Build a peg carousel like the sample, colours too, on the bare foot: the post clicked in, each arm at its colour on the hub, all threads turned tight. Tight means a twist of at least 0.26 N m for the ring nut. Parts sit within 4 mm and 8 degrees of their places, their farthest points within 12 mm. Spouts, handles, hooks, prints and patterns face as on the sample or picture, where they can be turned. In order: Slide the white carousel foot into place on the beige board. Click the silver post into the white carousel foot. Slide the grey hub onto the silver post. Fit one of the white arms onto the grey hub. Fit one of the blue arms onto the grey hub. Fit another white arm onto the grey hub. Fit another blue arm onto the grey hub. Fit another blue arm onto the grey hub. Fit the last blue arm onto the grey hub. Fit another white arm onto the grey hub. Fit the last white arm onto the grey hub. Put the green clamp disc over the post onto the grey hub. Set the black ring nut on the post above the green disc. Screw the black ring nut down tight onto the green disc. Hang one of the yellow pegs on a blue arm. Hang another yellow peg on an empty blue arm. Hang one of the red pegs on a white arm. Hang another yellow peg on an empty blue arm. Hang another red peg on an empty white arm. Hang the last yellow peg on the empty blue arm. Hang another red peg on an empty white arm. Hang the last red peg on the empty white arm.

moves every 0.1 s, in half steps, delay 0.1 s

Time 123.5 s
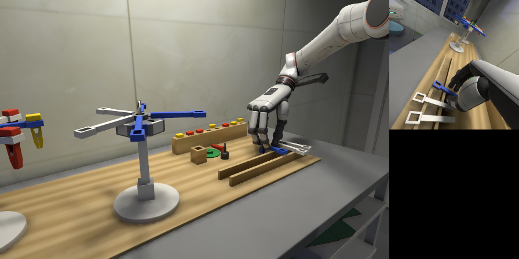C517 R557567440499599486411493455023t521545677i534588678m509589678r486557594l470555584e589480369

hold
hold
Rt500503500i500497500m500498500
Rt500506500i500495500m500492500
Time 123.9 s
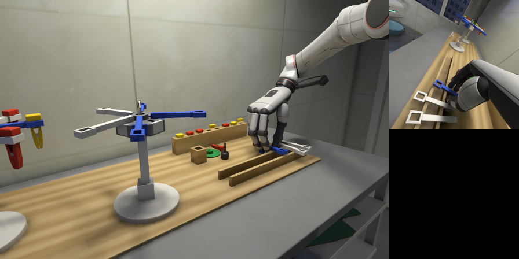C517 R557567440499599486411493455021t521545677i534588678m509588678r486557594l470555584e589480369

Ri500495500m500496500
Rt500505500i500494500m500495500
R501498498t500502499i500498499m500499500
Rt500508498i499495498m500496499r500501498l500500498
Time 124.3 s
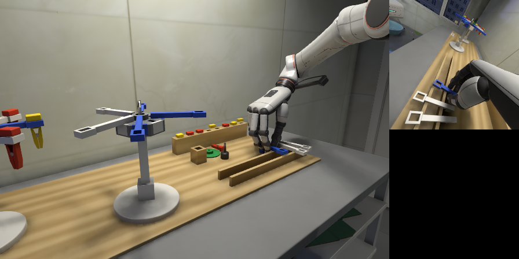C517 R556567440499599486411493455010t522551677i534583679m509582678r486557594l470555584e589480369

Rt501516495i498491497m499492497r500500496l501500496
Rt501514496r500500496l501501496
Ri499493498r500500496l501501496
Rr500500496l501501496
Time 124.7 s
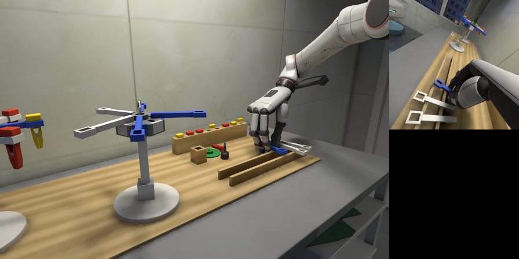C517 R557567440499599486411493455006t521553676i533581678m508580677r486557589l470556580e589480369

Rr500501496
Rr500501496l500501497
Rr500501496l500501497
R501494498
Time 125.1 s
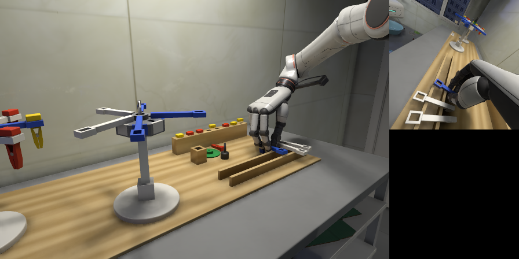C517 R557567440499599486411493455006t521553676i533581678m508580677r486558584l470558575e589480369

R501476498r499501497l500501497
R501452498
R497428497502502499500i499494498r499502498l500501498
R493418494501506498500
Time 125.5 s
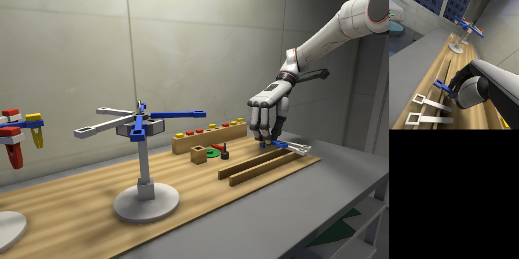C517 R556558440499599487411493456006t521553676i534581678m508580677r486559581l469559573e589475367

R483418487500512500500
R473428479500520500500t501514495r500502499
R457432468502530501500t501516495i499493498m500493497
R447438461502540501500t502519493i498491497m500491496
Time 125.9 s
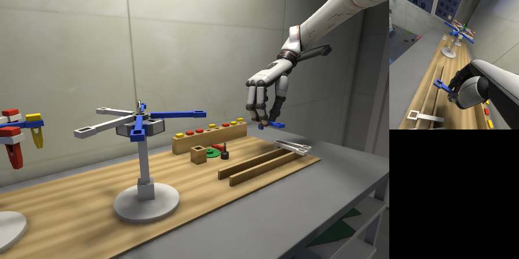C517 R550542436497599488405494470006t521553676i534581678m509580677r486561580l469559572e589459358

R442436457504546501500
R435432453504550501500t502518494
R430428449504552501500
R424428446506554502500
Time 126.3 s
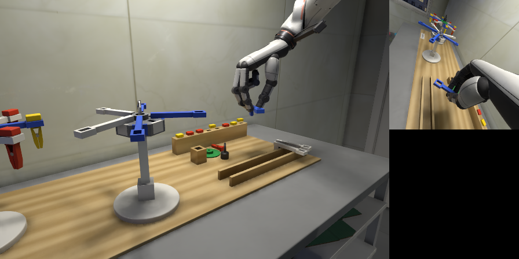C517 R536529426494599491400494505006t521554676i533581678m509580677r486561580l469559572e586438338

R417430442506556502500
R412436438504554499500
R414448440504550499500t501517494i499492497
R417460444506544500500
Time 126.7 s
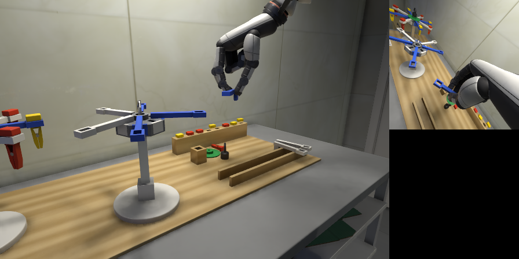C517 R517515414492600497410494544006t521554676i533581678m509580677r486561580l469559572e585425312

R424470448504538499500
R429476451504532501500
R434482455504528499500
R438486456502526499500
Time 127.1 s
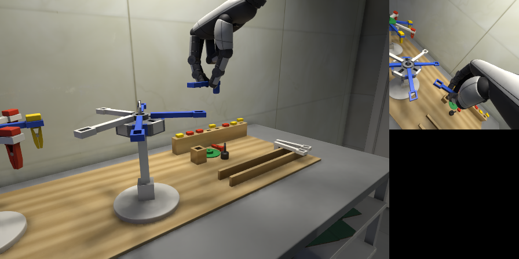C517 R502511404493600502424493565006t521554676i534581678m509580677r486561580l469559572e585422300

R436486456502524501500
R439490459502524501500
R439490459502524501500
R439490459501524498500
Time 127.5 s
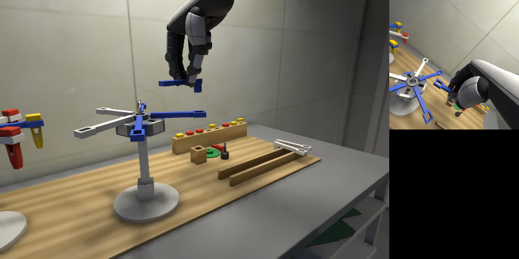C517 R488509395494600504438493578006t521554676i534581678m509580677r486561580l469559572e584421296

R438490456501524498500
R436490456502526499500
R427488451502530499500
R413488442501534498500
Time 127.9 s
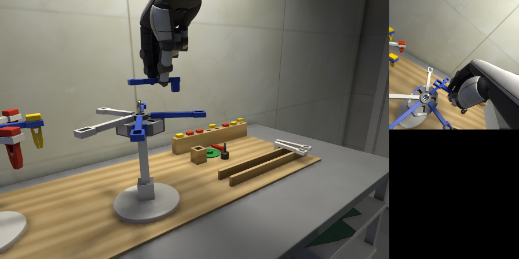C517 R474507385496600506455493589006t521554676i534581678m509580677r486561580l469559572e578422296

R407488441501536498500
R416488445501534498500
R434494455501526498500
R455502468501518498500
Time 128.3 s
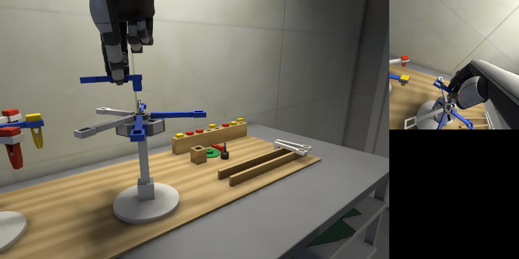C517 R455504374499600507478492597006t521554676i534581678m509580677r486561580l469559572e562427298

R474518482500510500500
R490536493499504502500
R501542498
R502534499t501511497i499495499m499493497l500501500
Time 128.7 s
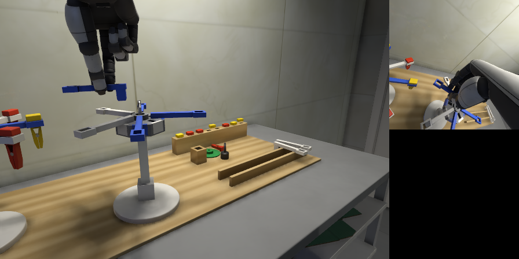C517 R451511371499600507483492598006t521554676i534581678m509580677r486561580l469559572e557429298

R502518499500500500500
R502506499
R502500499i499495498m500494497
Rt501511496i499496498
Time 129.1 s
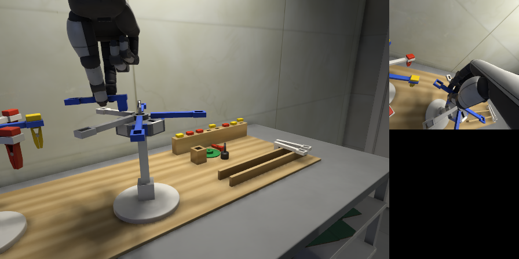C517 R451514371499600508483492598007t521553676i534581678m509580677r486561580l469560572e556429299

Rt501510497
Ri499497499m499495498
Rt501512496i499495498m499494497
R504496499t501513496
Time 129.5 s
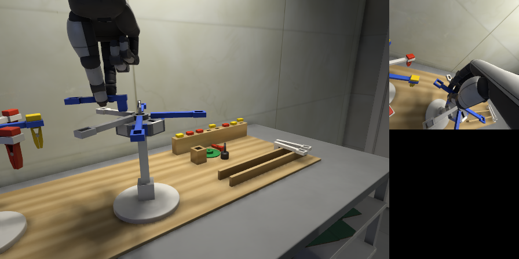C517 R451514371499600507483493598007t522553676i533582678m509580677r486561580l469560572e557429299

Rt501514496m500493497
Ri499494499
hold
hold
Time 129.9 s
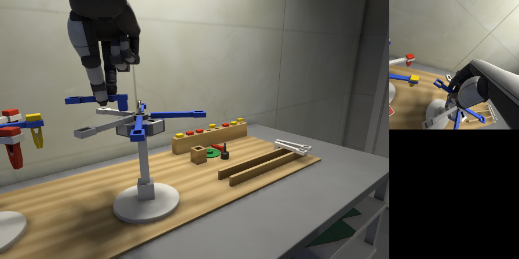C517 R452514371499600507483493598006t522553676i534582678m509580677r486561580l469560572e557429299

Rt501512496
Rt501511496i499495498m499494497
Rt501510497i500496499
Rt501509497m499495498
Rt501511497
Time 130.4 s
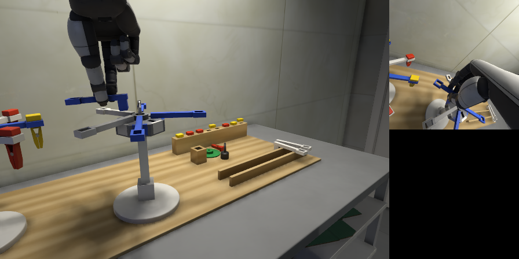C517 R452514371499600507483493598007t522553676i534582679m508580677r486561580l469560572e557429299

Ri499496498
Rt500510497
hold
hold
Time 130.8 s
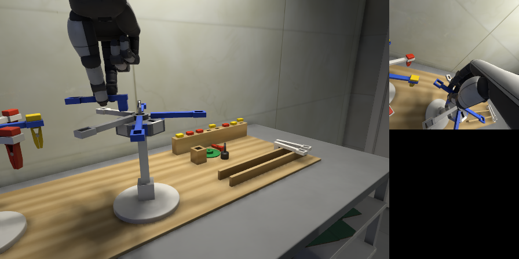C517 R452514371499600507483493598007t521553676i534582678m508580677r486561580l469560572e557429299

Rt501511496m500494497
Rt501512496i499495499
Rm500493497
R504504499498496501500t501513496i499494498
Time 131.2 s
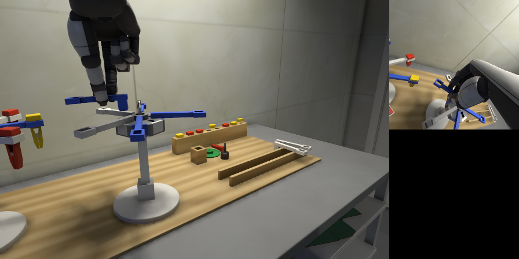C517 R452514371499600507483493598007t522553676i534582678m509580677r486561580l469560572e557429299

R505512497497492503500
R507516498497492503500
R505516497497494503500t501514495i499494498m499492496
R502516499t501513496m500493497
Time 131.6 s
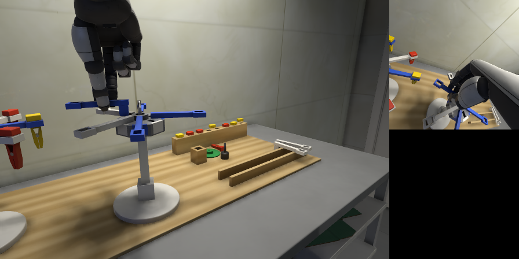C517 R452517371497600505478495597006t522553676i534581678m509580677r486561580l469560572e559428299

R502516499499498502500i499495498
R502510499
Rm499493497
hold
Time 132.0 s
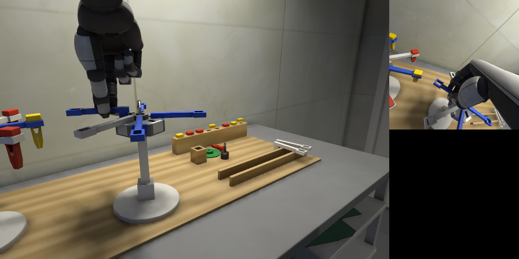C517 R452520371496600505477495597006t522553676i534581678m509580677r486561580l469560572e559428299

hold
R502506499
R502516499
R502520501
R502516501
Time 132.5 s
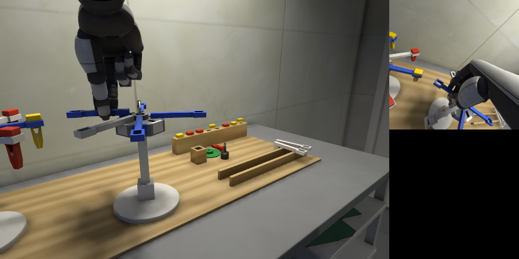C517 R452522371496600505477495597006t522553676i534581678m509580677r486561580l469560572e558429299

hold
hold
R504498499
hold
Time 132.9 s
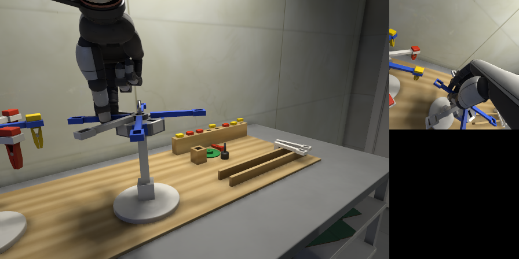C517 R452524371496600505477495597006t522553676i534581678m509580677r486561580l469560572e557429299

Rt500510497i499496499m500494498
Rt500503499i500499500m500498499
Rt500499500i500501500m500501500
Rt500499500i500501500
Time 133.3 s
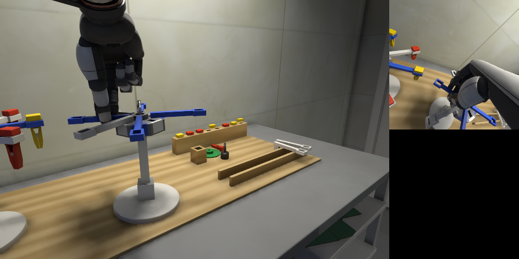C517 R452524371496600505477495597008t522552676i534582678m509580677r486561580l469560572e558429299

Rt500499500i500502500m500502500
Rt500498500i500503500m500503500
Rt500494500i500506500m500507500r500499502l500499502
Rt500493500i500506500m500510501r500500505l501496504
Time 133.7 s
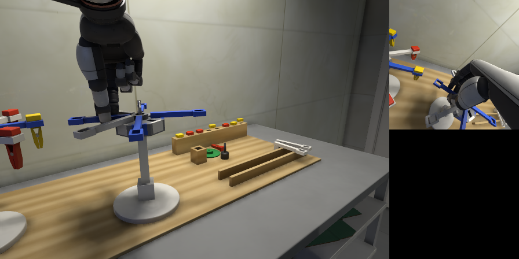C517 R452524371496600505477495597015t522549676i534586678m509584677r486561580l468560572e558429299

Rt500494500m500509501r500497508l500498506
Rm500507501r500498504l501498508
R502494499m500501500r500496506l501499506
R502474499m500498500r500498505l501499505
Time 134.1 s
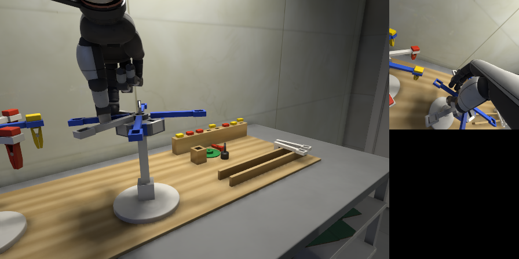C517 R452524371496600505477495597027t522543676i534590678m509593678r486558588l469556581e558429299

R504450501r500498504
R515432507500502500500m500498500r500500503l501500502
R531428516501504498500t500502500i500497500m500498500r500501503
R556438529501506498500t500503500i499498500r500501502
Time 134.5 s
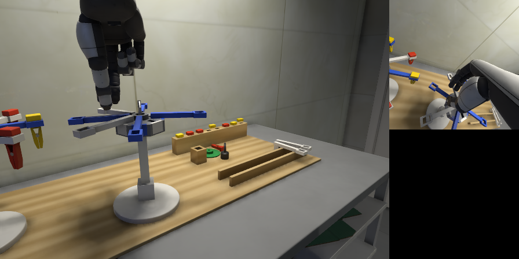C517 R455511373497600505478494597025t522543676i534589678m509590678r486556593l470556584e562427298

R579458543501510498500t501514496i499493498m500493497r500501498l500500498
R596476550500512500500t499500500i500499500m500499500r499500500l500500501
R606482557501514498500t500508498i500495499m500496499r500500498l500500499
R614490559501516498500t499494502i500502501m500501502r500500502l500500501
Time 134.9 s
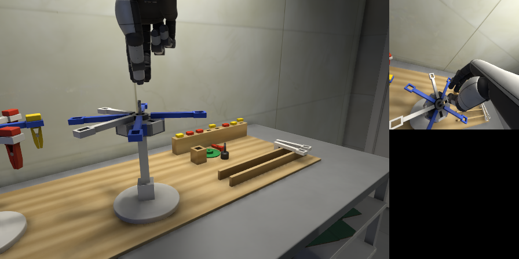C517 R475505384497600506487494599015t521550675i533585677m509586677r486557593l470556584e573423296

R610498558501518496500t500503500i500498500m500498500r500501500l501500500
R610510558501522496500t500495502i500503501m500501501r500500501l501500501
R609520560502526494500t500497501
R608534558500530494500
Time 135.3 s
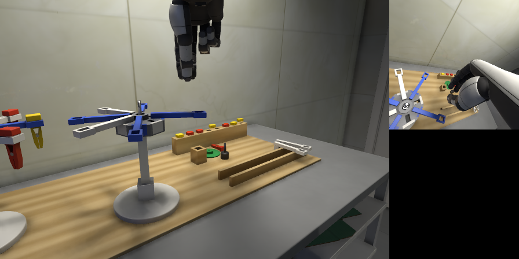C517 R498506396500600506502494600017t521548676i533586678m509586678r486557593l470556584e580422295

R601548553500534494500
R601558553502536494500
R596560554502536494500
R597560552500536494500
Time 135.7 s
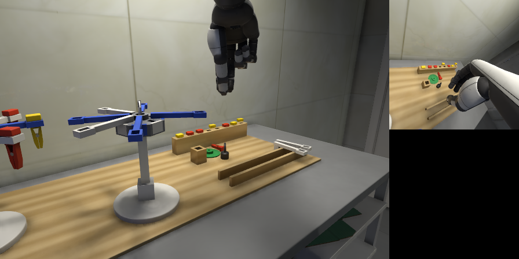C517 R520518408504600504528495596019t521546677i533587678m509586678r486557594l470556584e579423300

R597560552500538492500
R598562555502538492500
R596562554502536494500
R597562552500536494500
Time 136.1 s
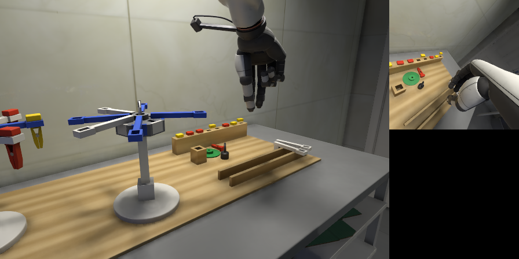C517 R541531420508600502553494585019t521546677i533587678m509586678r486557594l470556584e576426311

R595560552500536494500
R596560554500536494500
R593558551499536496500
R579550543499530496500
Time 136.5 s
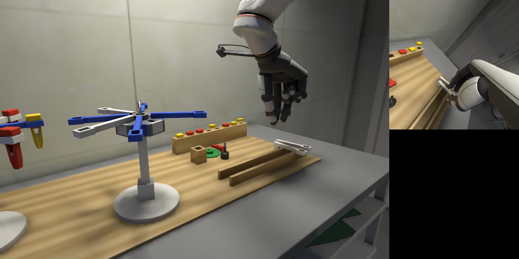C517 R562544431511599497573494568019t521546677i533587678m509586678r486557594l470556584e574432325

R563542534499524496500
R539536522501516496500
R522532511
R507530504502502499500
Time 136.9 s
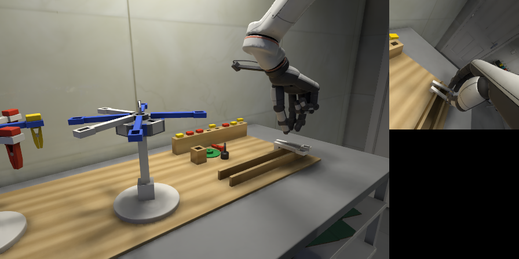C517 R571552437512599495581494558019t521546677i533587678m509586678r486557594l470556584e573438334

R502526501
R501514498
hold
hold
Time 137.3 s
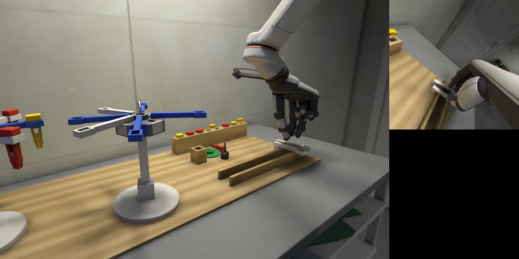C517 R572556437512599495581493558019t521546677i533587678m509586678r486557594l470556584e573439335

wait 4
R500500500
hold
hold
hold
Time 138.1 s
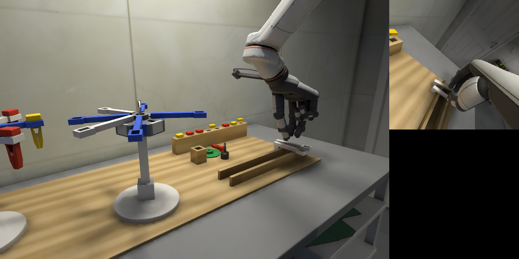C517 R571556437512599495581493558019t521546677i533587678m509586678r486557594l470556584e572439336

R501498498
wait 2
R501514496500502500500
R499530496500506500500
R499534496
R501530496501504498500
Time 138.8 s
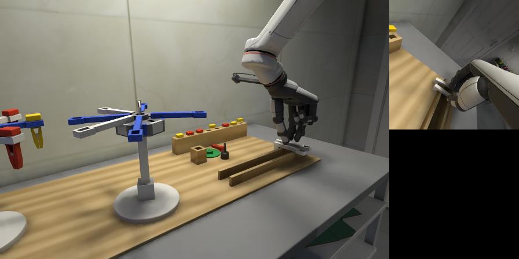C517 R571561436512599495583493556019t521546677i533587678m509586678r486557594l470556584e571441338

R501526496
R501522498
R502512499
hold
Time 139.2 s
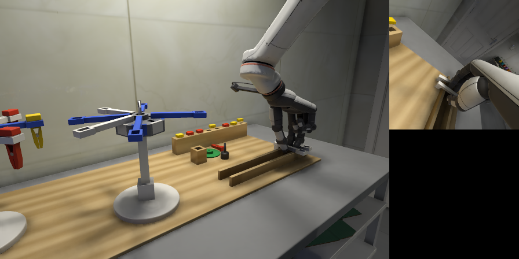C517 R571566436513599495583492555019t521546677i533587678m509586678r486557594l470556584e570444340

hold
Rt500503500i500497500m500497500
Rt500506500i500495500m500495500
Ri500494500m500495500
Rt500502500i500497500m500499500
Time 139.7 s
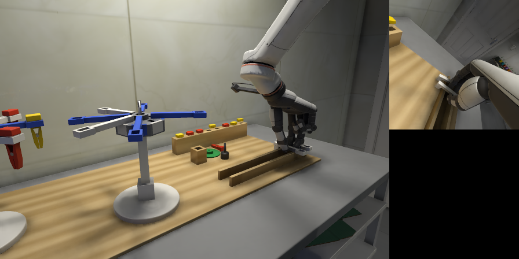C517 R571566436513599495583492555011t521550677i533583678m509583678r486557594l470556584e570444340

Rt501506498i500497499m500497499r500500499l500500499
Rt501514495i499494497m499493497r500500496l500500496
Rt502521492i498490496m499490495
Rt502519493r500500496l501501496
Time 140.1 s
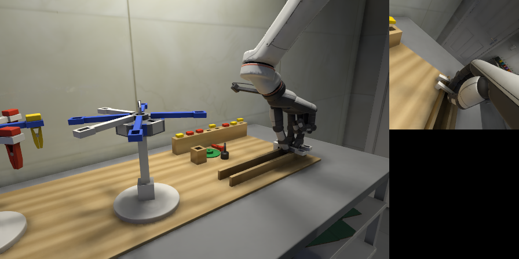C517 R571566436513599495583492555007t521553676i534581678m509581678r486557591l470556582e570444340

Rt502518494r500500496l501501496
Rr500500496
Rr500501496l500501497
Rr500501496l500501497
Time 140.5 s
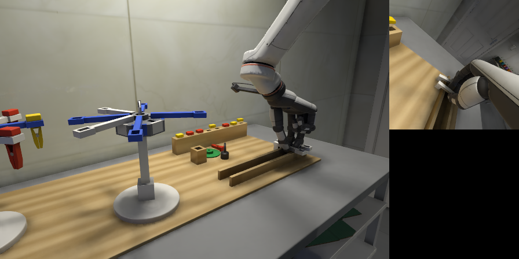C517 R571566436513599495583492555006t521554676i533581678m509581677r486557585l470557577e570444340

hold
R501494498r499501497l500501497
R500474500
R498452499r499502498l500501498
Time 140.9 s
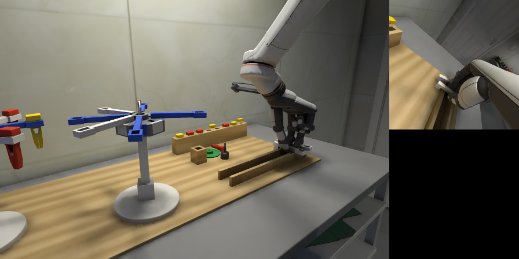C517 R571565436513599495583492555006t521554676i533581678m509581677r486558582l469558574e570443339

R495442496499496502500
R488446490500490500500
R472456483500482500500r500502499
R455464476500472500500
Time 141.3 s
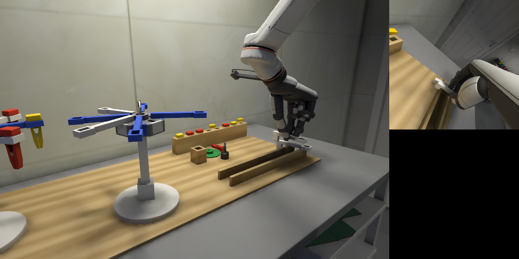C517 R569554435513599496580492559006t521554676i533581678m509581677r486559580l469559573e572437332

R437464466500462500500
R422458460500454500500
R414454453499446502500
R408452451499444502500
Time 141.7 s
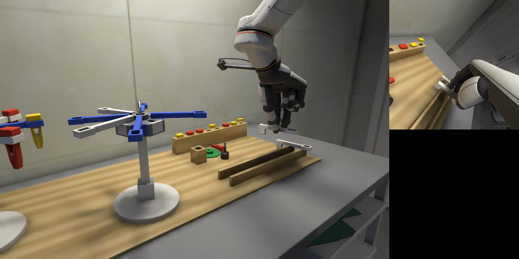C517 R554546428514599500558492581006t521554676i533581678m509581677r486561580l469559572e573430319

R408450451499444502500
R408452451498444501500
R408452451497442503500
R408450451499442504500
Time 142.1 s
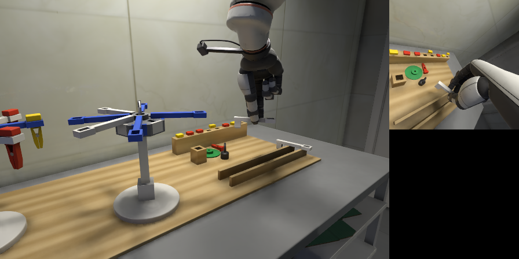C517 R533536418513599506519492598006t521554676i533581678m509581677r486561580l469559572e577424306

R410450452499442504500
R410450452497444503500
R408450451497444503500
R406448453499442504500
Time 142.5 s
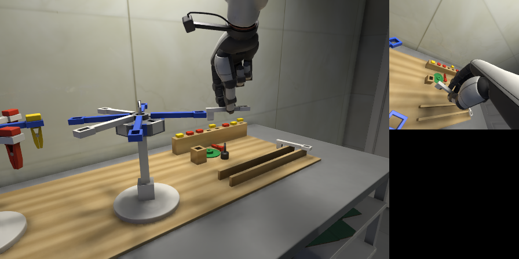C517 R513525407510599510476493597006t521554676i533581678m509581677r486561580l469559572e582422298

R411452454499444504500
R411450454497444503500
R417452458497448503500
R422456462499452504500
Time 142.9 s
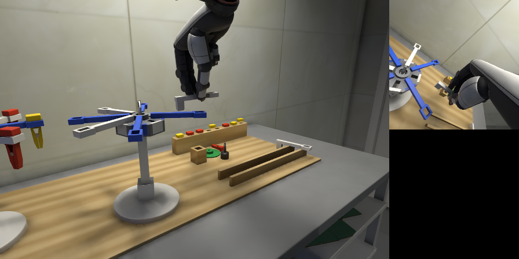C517 R493515397506599513439493579006t521554676i533581678m509581677r486561580l469559572e582421296

R438466469496460505500
R454474478496470505500
R472494487497482503500
R488510492499490504500
